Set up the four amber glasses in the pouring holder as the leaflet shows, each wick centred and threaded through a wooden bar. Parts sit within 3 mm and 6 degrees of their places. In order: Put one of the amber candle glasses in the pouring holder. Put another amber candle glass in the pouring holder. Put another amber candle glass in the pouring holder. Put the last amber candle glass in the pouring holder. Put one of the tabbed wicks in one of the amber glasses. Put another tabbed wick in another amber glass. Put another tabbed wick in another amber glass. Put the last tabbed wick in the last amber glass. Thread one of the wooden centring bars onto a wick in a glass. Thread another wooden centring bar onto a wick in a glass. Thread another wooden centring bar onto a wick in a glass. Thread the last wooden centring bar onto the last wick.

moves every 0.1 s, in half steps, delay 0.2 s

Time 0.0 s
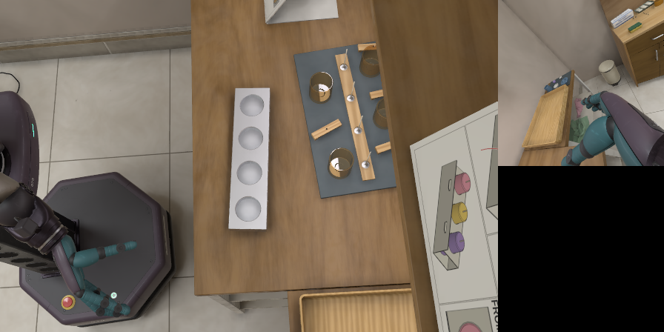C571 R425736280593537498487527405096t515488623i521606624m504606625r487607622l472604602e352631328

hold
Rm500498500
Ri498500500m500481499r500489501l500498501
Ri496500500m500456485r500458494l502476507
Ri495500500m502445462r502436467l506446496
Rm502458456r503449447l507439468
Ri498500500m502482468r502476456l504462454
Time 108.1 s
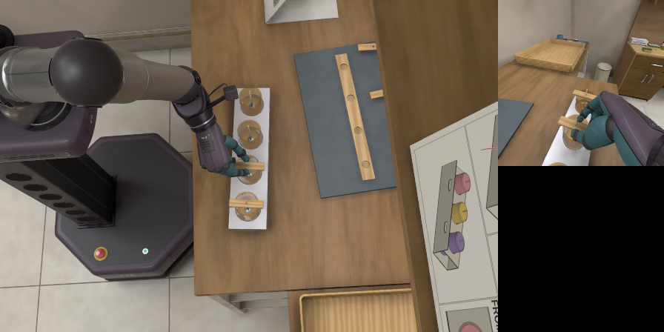C571 R474782348551586497494500400006t516532625i516562626m507544567r490542560l479541554e429661342

Ri500502500
Rt500498500m500500501r500500501l500500501
hold
Rt500498500
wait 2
R500472500t499497500e479480497
R501448502
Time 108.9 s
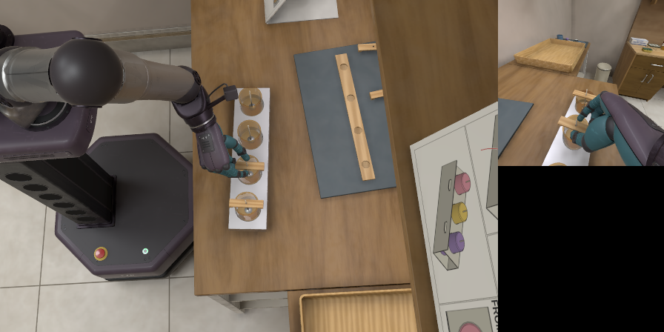C571 R474782348551586497494500400011t517529625i516564626m507544568r490542561l478541555e429661342

R511436508t499499500m500500501r500499501l500499501
R527444518500498500500t499497500i499505500m500499503r500499503l500500502
R557462536500496500500m500499504r500498503l500500502
R585480553500494500500r500499503l500500502
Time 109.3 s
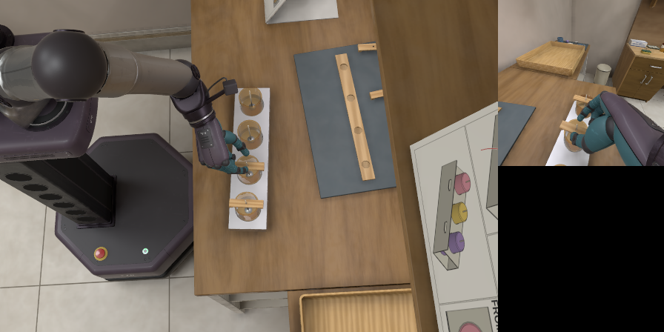C571 R475775348551586497494500400013t516526625i516565626m507544569r490541561l478540556e424657343

R605494566502492499500m499500502r500500502
R613504573502492499500t500500499m499500502r500500502
R617510575500490500500l500500501e563554526
R617514575500490500500e566560529
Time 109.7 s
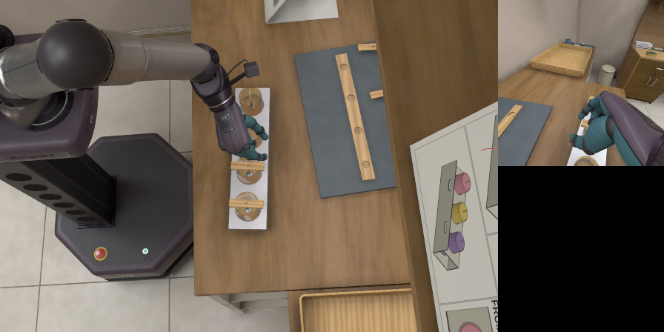C571 R488772356551586499497500400018t515524625i515570626m506543573r490540565l478540558e426657347

R619518574499488498500l501499502e565566532
R619520574501488497500l501499501
R618522573501488497500
R618522573501488497500
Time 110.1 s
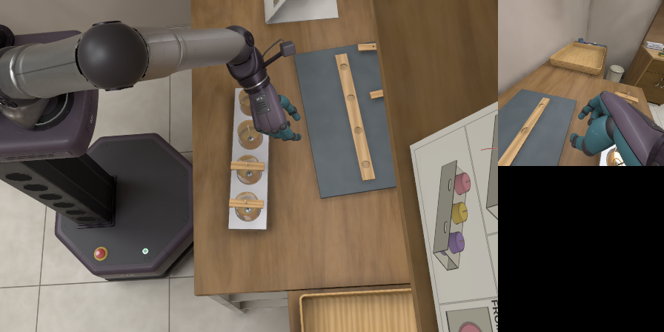C571 R507774368551586501503500400017t515524624i515570626m506543574r490540566l478540559e436665351

R618526573499488498500
R618528573499488498500
R618530573499488498500
R617530571502490499500
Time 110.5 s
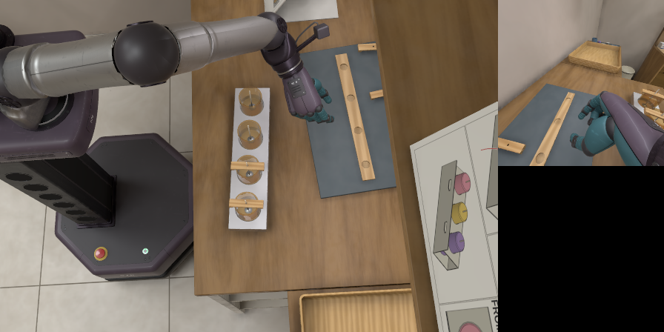C571 R526778380551586505509500400017t515524624i515570626m506543574r490540566l479539559e445676358

R612532566501490497500
R604534559501492497500
R584534547
R562530534
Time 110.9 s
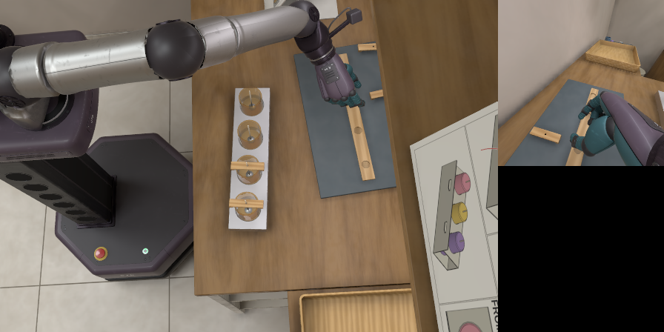C571 R544784391551586507514500401017t515524624i515570626m506543574r490540566l479539559e453690368

R536520518
R517510507
hold
hold
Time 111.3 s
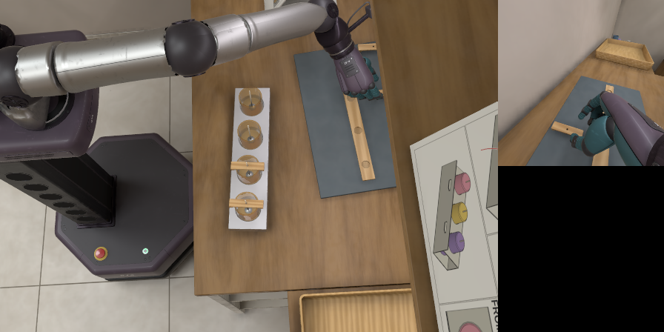C571 R554788397551586508516500401017t515524624i515570626m506543574r490540566l479539559e456702376

hold
hold
R504512498500496500500t500502500i501495499
R511526499500494500500t500506499i501491498m500500498r500501498l500500498
R515540499500494500500t500501500i500497499m500500501r500501500l500499500
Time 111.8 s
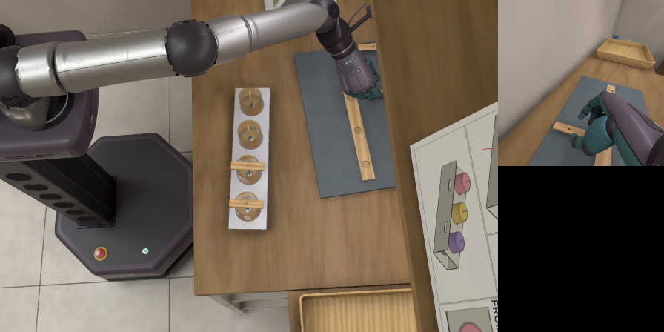C571 R554789397551585508516500401017t515524624i515570626m506543574r490540566l479539559e456704376

R519542502500494500500i500503500m500500501r500500501l500500501
R516536501i499505501l500500501
R513526500
R506516499
